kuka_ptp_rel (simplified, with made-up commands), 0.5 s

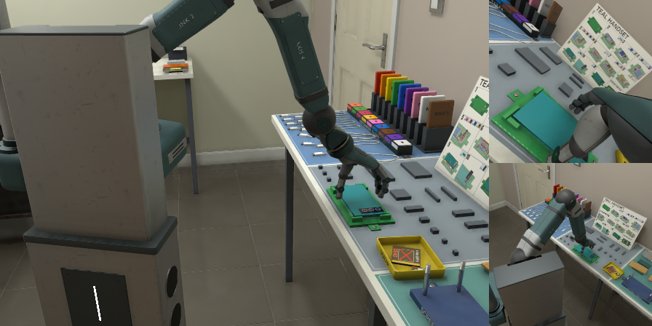R joints 68 46 115 -19 3, 272 -492 41, 3 0 -100, 33 -94 1, 87, tips 15 -5 124, 21 98 126, 4 98 125. Torso joints 678. Base. Camera -829 -454 573, 90 21 -38, 21 -98 -3

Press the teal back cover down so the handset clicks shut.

PTP_REL {A1 1.24, A2 -12.53, A3 9.87, A4 2.89, A5 1.14}
GRIP(96.0)
SET_index({index_x 0.1, index_y 1.6, index_z 0.3})
